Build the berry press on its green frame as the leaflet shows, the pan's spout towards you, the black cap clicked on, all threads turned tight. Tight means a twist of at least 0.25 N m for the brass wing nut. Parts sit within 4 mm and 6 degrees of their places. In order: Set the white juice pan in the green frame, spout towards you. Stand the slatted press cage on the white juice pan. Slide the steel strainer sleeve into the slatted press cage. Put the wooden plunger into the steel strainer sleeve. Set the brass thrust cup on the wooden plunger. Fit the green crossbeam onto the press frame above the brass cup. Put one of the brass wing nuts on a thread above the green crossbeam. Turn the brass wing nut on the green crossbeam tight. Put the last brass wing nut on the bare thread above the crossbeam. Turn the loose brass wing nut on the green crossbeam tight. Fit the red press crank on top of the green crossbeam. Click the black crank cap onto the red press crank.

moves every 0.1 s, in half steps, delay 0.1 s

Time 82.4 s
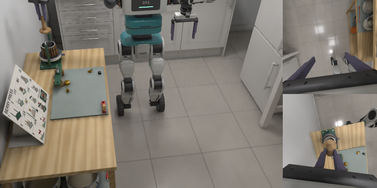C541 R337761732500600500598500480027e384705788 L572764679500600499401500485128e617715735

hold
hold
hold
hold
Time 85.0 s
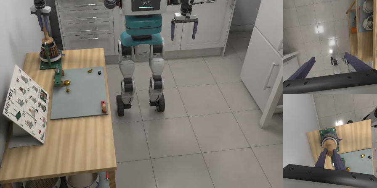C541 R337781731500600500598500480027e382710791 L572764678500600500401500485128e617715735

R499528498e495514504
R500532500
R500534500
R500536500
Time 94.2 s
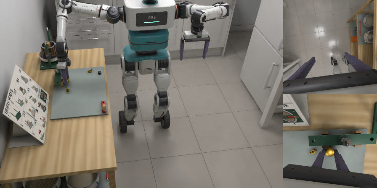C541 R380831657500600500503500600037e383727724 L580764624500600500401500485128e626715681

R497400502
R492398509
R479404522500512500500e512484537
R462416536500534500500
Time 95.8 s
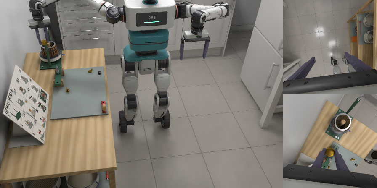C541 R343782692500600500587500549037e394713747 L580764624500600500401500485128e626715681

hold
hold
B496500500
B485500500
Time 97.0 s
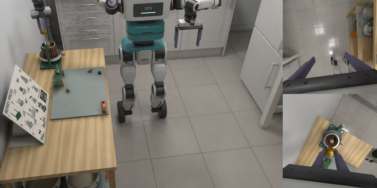C541 R337782727500600499588500548037e388713782 L575763660500600499401500484128e620715716

hold
hold
hold
hold
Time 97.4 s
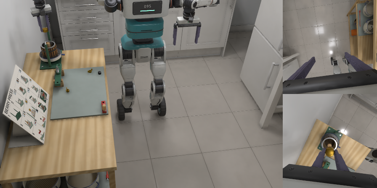C541 R337782731500600500588500548037e387713787 L574764664500600500401500484128e620715721

hold
hold
hold
R500508500
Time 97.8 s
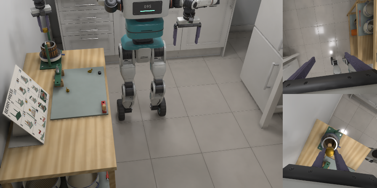C541 R337782731500600500588500548037e387713787 L574764664500600500401500484128e620715721

R500518500
R500536497
R500550497
R500558500
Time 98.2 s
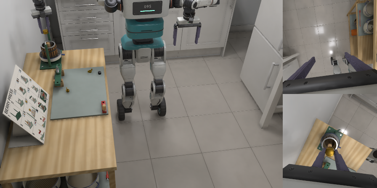C541 R337786731500600500588500548037e387714787 L574764664500600500401500484128e620715721

R500556500
R500540500
R500524500
R500510500
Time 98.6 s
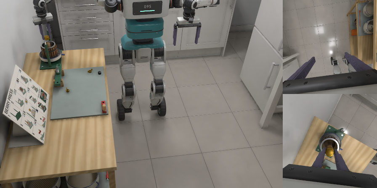C541 R337797731500600500588500548037e386717787 L574764664500600500401500484128e620715721

R500502500
hold
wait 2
R502508499
R502520499e496512501
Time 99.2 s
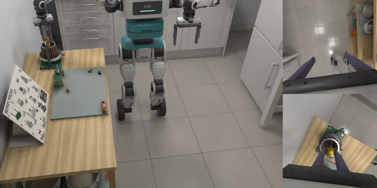C541 R337799731500600500588500548037e385717787 L574764664500600500401500484128e620715721

R502528499
R500528500
R498526501
R500522500
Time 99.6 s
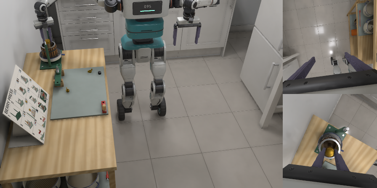C541 R337805731500600500588500548037e385719787 L574764664500600500401500484128e620715721

R500518500
R500514500
R500508500
hold
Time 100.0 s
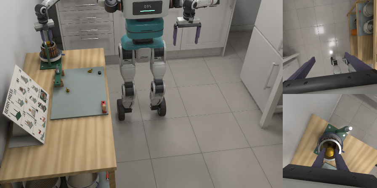C541 R337809731500600500588500548037e384720786 L574764664500600500401500484128e620715721

hold
R500502500500500500515
hold
hold
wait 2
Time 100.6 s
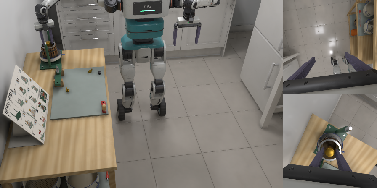C541 R337809731500600500588500548052e384720786 L574764664500600500401500484128e620715721

hold
R500494500
R500484500
R504468499
R511448494
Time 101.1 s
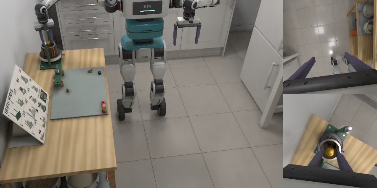C541 R337808731500600500588500548052e384720786 L574764664500600500401500484128e620715721

R524432488500506500508e512480508
R541422480502516499500e515474509
R553424470502522499500
R560432457500522500500
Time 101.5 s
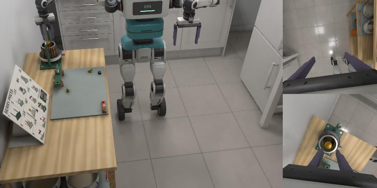C541 R342794728500600500590500543052e387715788 L574764664500600500401500484128e620715721

R559448443500522500500
R552468425499522498500
R542494412499520498500e479500445
R533516413499518498500e473512437
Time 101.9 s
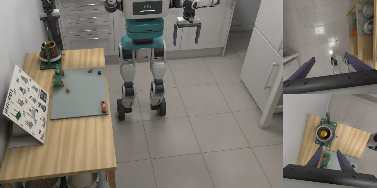C541 R356782714499600500597501525060e387709780 L574764664500600500401500484128e620715721

R521544427499514498500
R512572447499508498500
R507584464500504500500
R504578473500504500500
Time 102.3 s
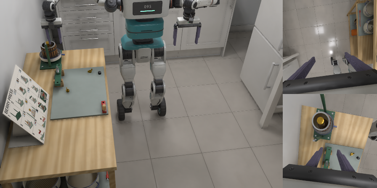C541 R360791700500600500599500517060e382712771 L574764664500600500401500484128e620715721

R503560482
R501538489
R501520494
hold
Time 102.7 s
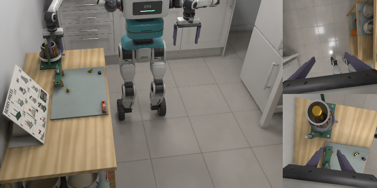C541 R361804696500600501599500515060e380716765 L574764664500600500401500484128e620715721

hold
hold
B505500500
B517500500
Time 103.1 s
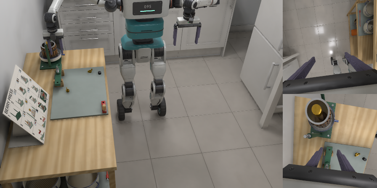C541 R361805696500600500599500515060e380716764 L574764664500600500401500484128e620715721

B532500500
B545500500
B551500500
B549500500
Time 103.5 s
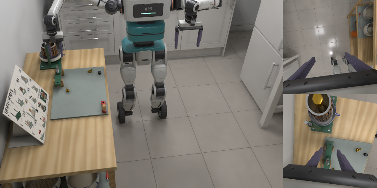C541 R363805684500600500599500515060e382716753 L576764652500600499401500484128e622715709

B539500500
B525500500
hold
hold
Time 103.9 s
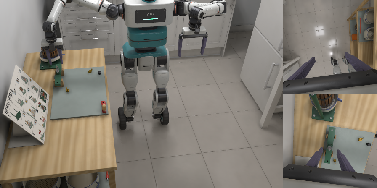C541 R366805666500600501599500515060e385716735 L579764634500600500401500484128e624715692

hold
hold
hold
hold
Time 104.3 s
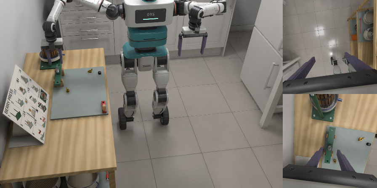C541 R365805667500600500599500515060e385716736 L579764635500600500401500484128e624715692

hold
R500510500
R500524497
R500542497
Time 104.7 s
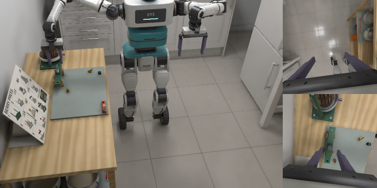C541 R365807666500600500599500515060e384717735 L579764635500600500401500484128e624715692

R499554498
R500564500
R500566500
R500560500
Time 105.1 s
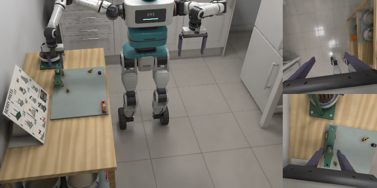C541 R365819666500600501599500515060e383720731 L579764635500600500401500484128e624715692

R500550500
R501536502
R500522500
R500510500
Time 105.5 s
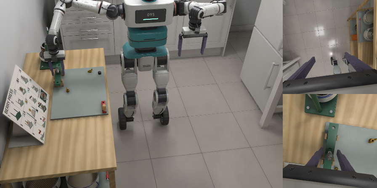C541 R365828666500600501599500515060e382723728 L579764635500600500401500484128e624715692

hold
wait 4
R498500501
hold
hold
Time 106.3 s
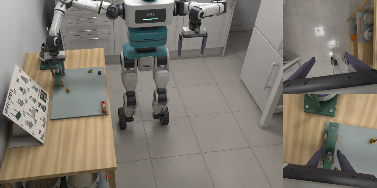C541 R365830666500600500599500515060e382723728 L579764635500600500401500484128e624715692

hold
R500500500500500500460
hold
hold
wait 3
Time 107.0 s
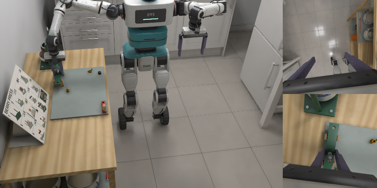C541 R365830666500600500599500515036e382723728 L579764635500600500401500484128e624715692

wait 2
R500496500
R500486500
R500464500
R500438500e506482526
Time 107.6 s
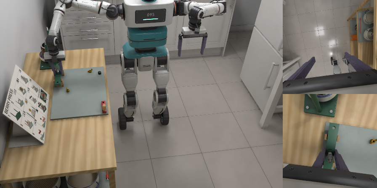C541 R365829667500600501599500515036e382723728 L579764635500600500401500484128e624715692

R500412503
R496398508
R493394516
R490396523
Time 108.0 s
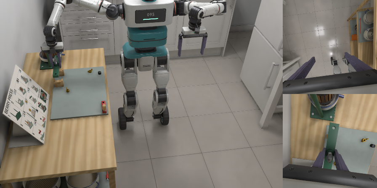C541 R365810668500600501599500515036e384718734 L579764635500600500401500484128e624715692

R487396528e520470541
R487396531e518476539
R488398533
R486400534
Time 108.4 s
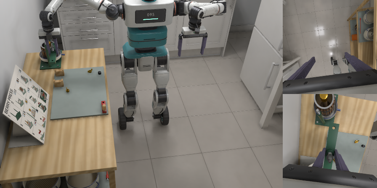C541 R361786675500600500599500515036e389709744 L579764635500600500401500484128e624715692

R482414545
R473436562
R466462579
R462482590e520504553
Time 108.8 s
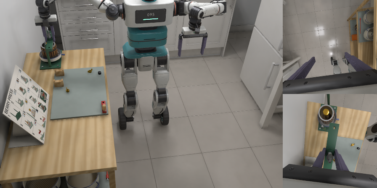C541 R357773685500600500599500515036e393706750 L579764635500600500401500484128e624715692

R460492594
R460496594500502500500
R461496595
R459498597
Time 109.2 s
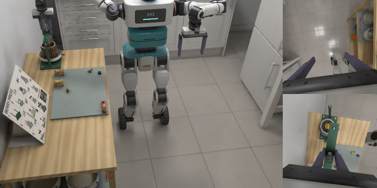C541 R348772706501600499599499515036e397707761 L579764635500600500401500484128e624715692

R460502594e513520536
R461508592e509522531
R467520577e509518524
R478536553
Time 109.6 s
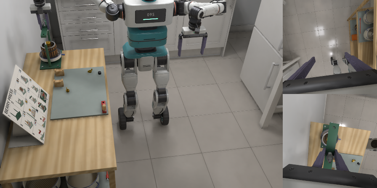C541 R338776728501600499599499515036e400712770 L579764635500600500401500484128e624715692

R490542526
R496530508
R502514499
hold
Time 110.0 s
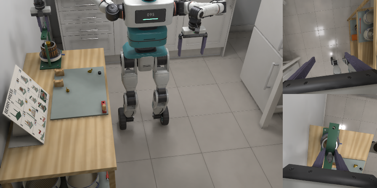C541 R336784732500600500599500515036e400715772 L579764635500600500401500484128e624715692

hold
hold
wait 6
R503496500
R501500502
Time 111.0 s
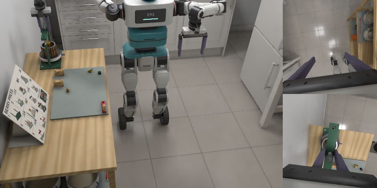C541 R337784731500600500599500515036e400715772 L579764635500600500401500484128e624715692

R501504502500498500500
R501506502
R503506500
R503504500
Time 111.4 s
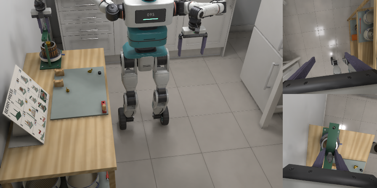C541 R337786732501600500599499516036e400715772 L579764635500600500401500484128e624715692

R502504499
R500504500
R503506500
R503506500
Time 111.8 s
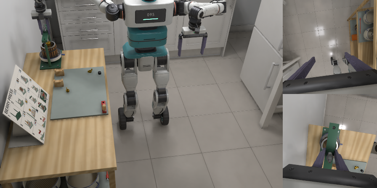C541 R337788732501600500599499515036e400716772 L579764635500600500401500484128e624715692

R503504500
R501504502
R500506500
R502506499
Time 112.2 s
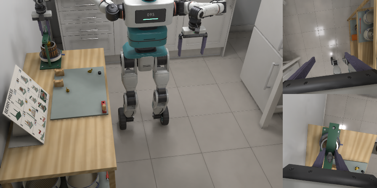C541 R337791732501600500599499515036e399717773 L579764635500600500401500484128e624715692

R502504499
R501504502
R501504502
hold
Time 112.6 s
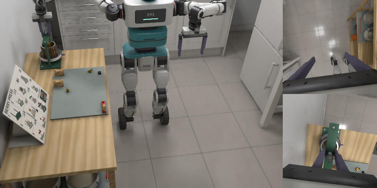C541 R337794732501600500599499515036e399718773 L579764635500600500401500484128e624715692

R502496499
hold
hold
R503500500498500501514
hold
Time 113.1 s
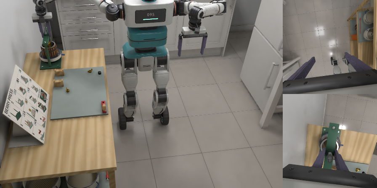C541 R337794732500600501599500516036e399718772 L579764635500600500401500484128e624715692

hold
hold
hold
hold
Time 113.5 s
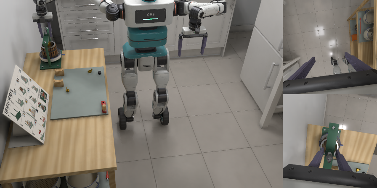C541 R337794732500600500599500515050e399718773 L579764635500600500401500484128e624715692

R499496498
R500484500
R500464500e502494499
R498440501
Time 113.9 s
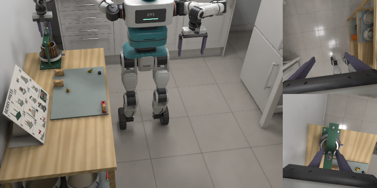C541 R337790732500600500599500516050e400717773 L579764635500600500401500484128e624715692

R502420499
R508402494
R522412480500488500494
R545448457500466500500
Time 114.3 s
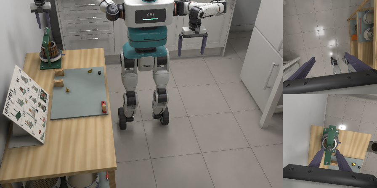C541 R338773731499600500599501517050e401711771 L579764635500600500401500484128e624715692

R564488439500452497500e506502508
R573520431500452497500e499516511
R575540430499456498500e492530512
R573548431499456498500e481546508
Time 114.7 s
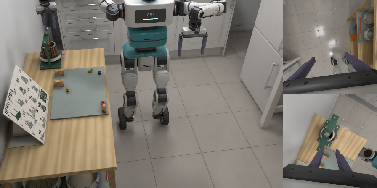C541 R354773716500600501586500552044e402712773 L579764635500600500401500484128e624715692

R570552431499456498500e478542497
R570554431499456498500e477528488
R570556434499456498500e477520480
R568558435499456498500e473518473
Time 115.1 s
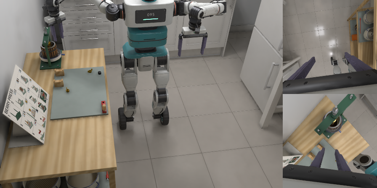C541 R368783702500600500567500574044e399718772 L579764635500600500401500484128e624715692

R567560436500458500500e470518465
R568560435500458500500e467518455
R568560435499458498500
R567560436499458498500e468508441
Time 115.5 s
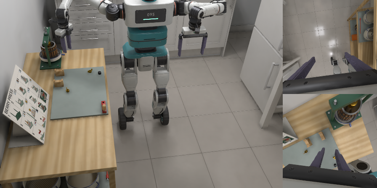C541 R383797688500600501539500592044e392721764 L579764635500600500401500484128e624715692

R567560436499456498500
R567560436499456498500
R567560436500458500500
R567558436498458501500
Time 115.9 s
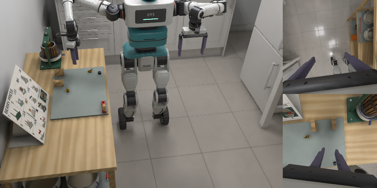C541 R398810674500600501507499600044e385724748 L579764635500600500401500484128e624715692

R568558435497458500500
R568558435499458498500
R564556439499458498500
R556550445499464498500
